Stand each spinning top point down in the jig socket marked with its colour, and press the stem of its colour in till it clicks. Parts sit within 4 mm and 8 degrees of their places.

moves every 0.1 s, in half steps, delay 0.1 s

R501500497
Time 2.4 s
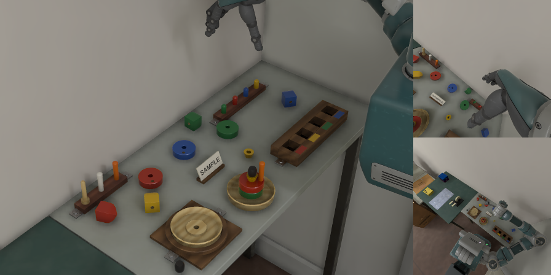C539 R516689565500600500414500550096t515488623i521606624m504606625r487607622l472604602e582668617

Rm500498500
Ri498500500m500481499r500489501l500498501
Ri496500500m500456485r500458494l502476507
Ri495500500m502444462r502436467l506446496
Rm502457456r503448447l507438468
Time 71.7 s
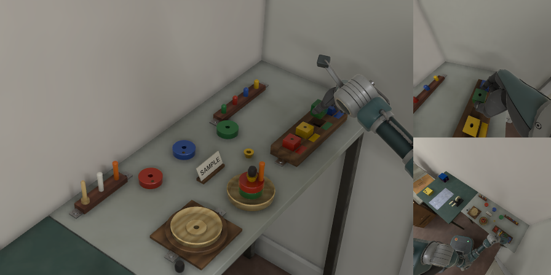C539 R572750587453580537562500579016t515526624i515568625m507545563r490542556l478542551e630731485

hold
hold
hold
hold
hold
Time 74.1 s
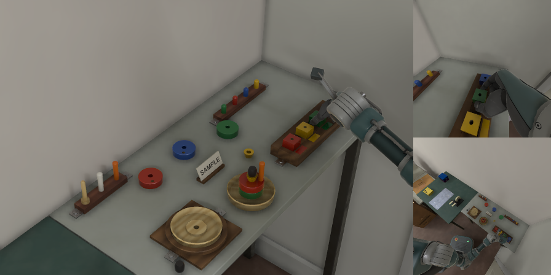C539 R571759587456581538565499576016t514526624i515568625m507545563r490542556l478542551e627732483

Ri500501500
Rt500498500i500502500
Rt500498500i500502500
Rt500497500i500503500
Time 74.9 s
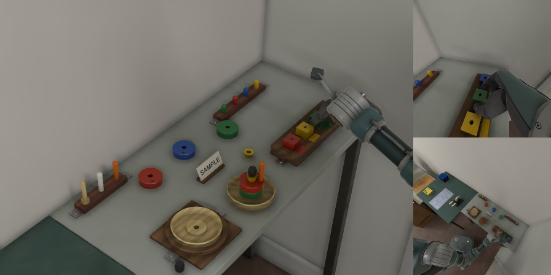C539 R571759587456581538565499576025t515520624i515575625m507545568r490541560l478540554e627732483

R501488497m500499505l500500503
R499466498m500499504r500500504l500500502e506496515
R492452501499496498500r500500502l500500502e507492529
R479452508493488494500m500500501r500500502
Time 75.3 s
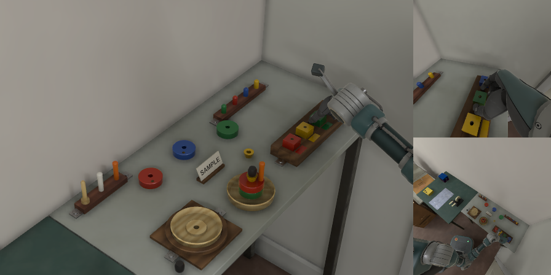C539 R571753587456581538564499577025t515519624i515575626m507543573r490540564l479540558e628732486

R462462517489480487500r500500502
R444474528487474483500l500499501
R433486532488472481500
R427492532488470479500
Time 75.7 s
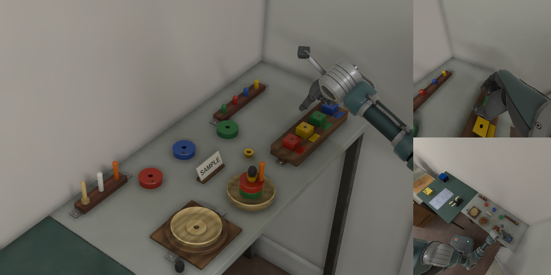C539 R559748592461589522548500588025t515519624i515575626m507544574r490540566l478539560e625728500

R424496531490470478500e458466585
R425496533491470478500e454462582
R425496533491470478500e448460576
R425496533493470477500e440458568
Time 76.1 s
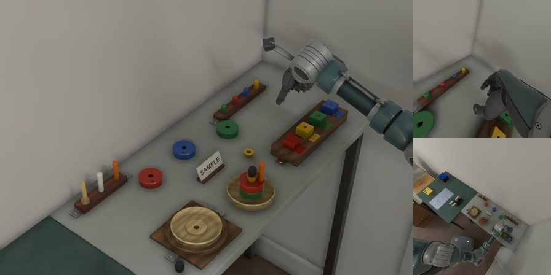C539 R543748599473596508528500596025t515519624i515575626m507544574r490540566l478539560e615721517

R427498532494472479500e436456561
R427500532496472478500
R429506532498470477500
R430516529498470477500
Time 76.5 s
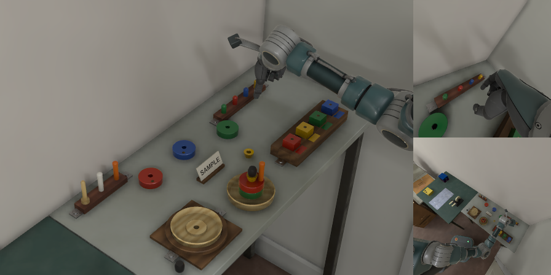C539 R530749605487599501510500600025t515519624i515575626m507544574r490540566l478539560e601712528

R441522525500474478500
R457526517502478482500
R475520507502484489500
R488512502
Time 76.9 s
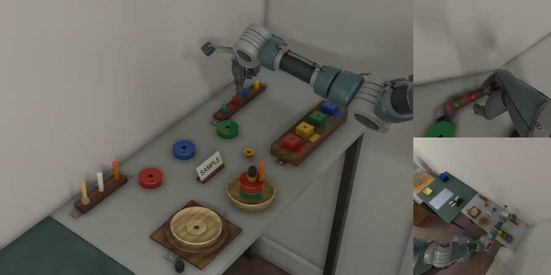C539 R521754610500600500494500600025t515519624i515575626m507544574r490540566l478539560e589706531

R496504500500496500500
hold
hold
hold
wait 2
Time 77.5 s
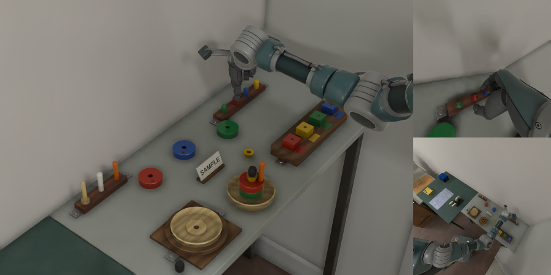C539 R520755610500600500492500600025t515519624i515575626m507544574r490540566l478539560e588706531

hold
R503496497
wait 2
R503498497
R503500497t500502501i500497500
R503512497t500504501i500495500
R503524497t500504500i500495500
R503528497499500503500t500505500i500494500
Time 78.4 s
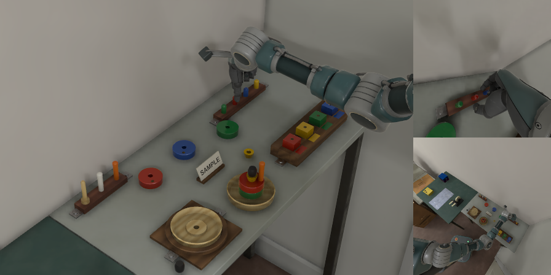C539 R520758610500600500492500600019t515523625i515570626m507544574r490540566l478539560e588707531

R503524497t500503499i500497499
R501514497t500507499i500494499m500500499r500500498l501501499
R501506497t500503500i500498500m500500501r499500500l501500500
R501500497t500502500i500497500m499500500
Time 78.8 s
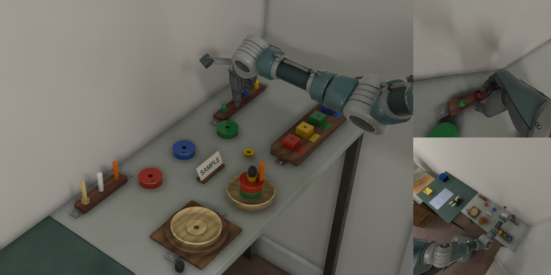C539 R520761610499600499492501600012t515528624i515566625m507543574r490540566l479539559e587707530

Rt500499500i500501500m500500501r500500501
Rt500499500
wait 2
Rt500502500i500499500
Rt500504500i500497500
hold
Rt500504500i500497500
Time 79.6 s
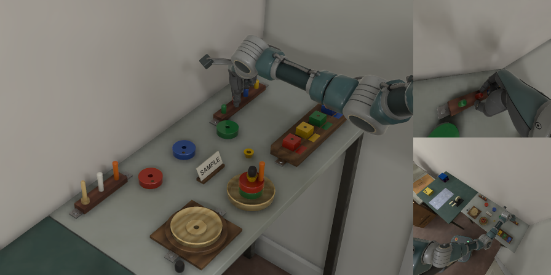C539 R520761610499600499492501600008t515531624i516564625m507544574r490540566l479539560e587707530

Rt500503500i500497500
Rt500503500i500497500
Rt500503500i500497500
Rt499503500i500497500
Rt499503500i500496500
Rt500501500i500499500
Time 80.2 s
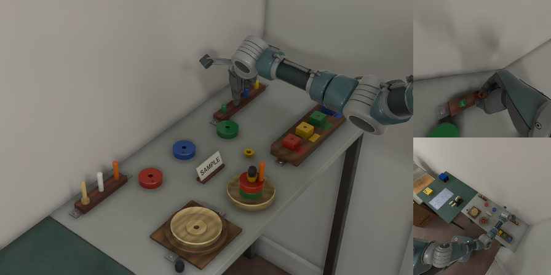C539 R520761610499600499492501600003t515534624i515561625m507544574r490540566l479539560e587707530

Rt501503499i501497499m500500498r500500498l500501498
R503490497m500500497r500500497l500500498
R503480497t501505499i501495499l500500497
R503464497502500499500m500500497r500500497l500500498
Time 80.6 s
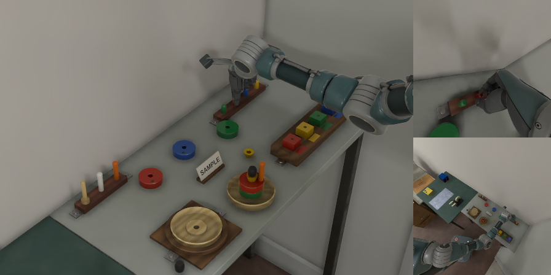C539 R520760610499600499492501600002t515535624i516560625m507544572r490540564l479539558e588707530

R504454494m500500497l500501498
R512442482r500501498
R523438465l500501499
R538446443
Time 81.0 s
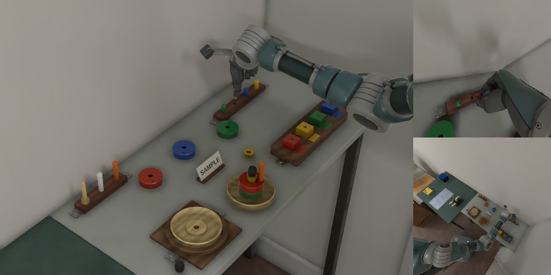C539 R523749607499600500492500600002t515535624i516560626m507544569r490541561l478540556e593707531

R548462426
R555480415499500498500
R557490409e576524475
R559498409e577524471
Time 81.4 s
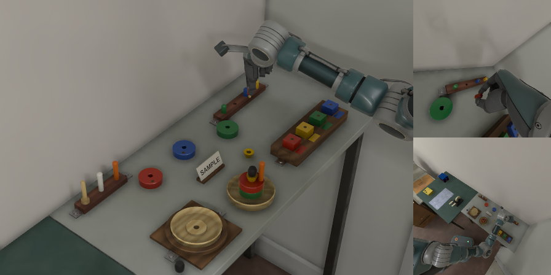C539 R533744591499600501492499600002t515535625i516559626m507544569r490541561l478540555e609713527

R559500409e572522464
R558502411e566522460
R554502417e560518460
R542506437
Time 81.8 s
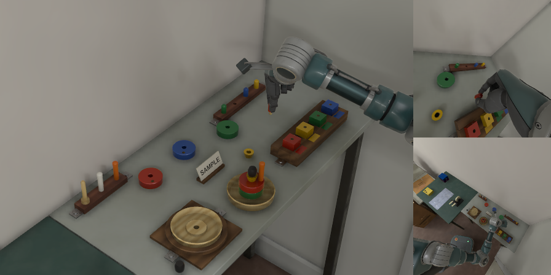C539 R545744573499600501492499600002t515535625i516559626m507544569r490541561l478540555e623717519

R530508456499500498500
R516508475
R508504486
hold
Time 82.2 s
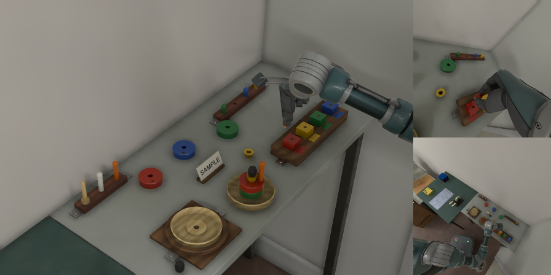C539 R549745567500600500492500600002t515535625i516559626m507544569r490541561l478540555e628719515

hold
R501500497
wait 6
R512504491
R521510483
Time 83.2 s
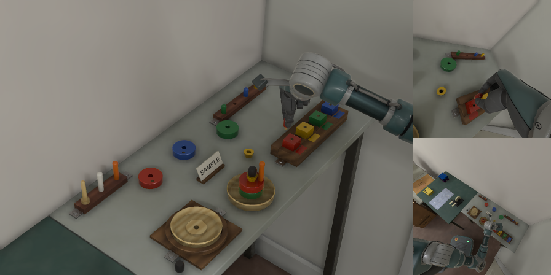C539 R549745567500600500492500600002t515535625i516559626m507544569r490541561l478540555e628719515

R523514482
R517512487
R508514493
R501514497
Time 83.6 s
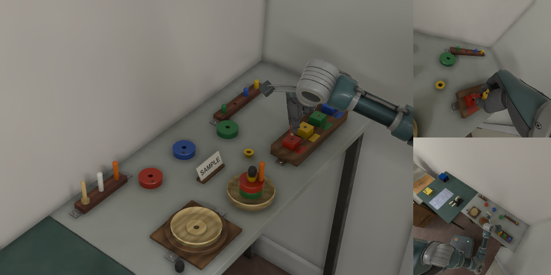C539 R553748564500600500492500600002t515535625i516559626m507544569r490541561l478540555e632720511

R499512498
R499510498
R501512497
R501512497
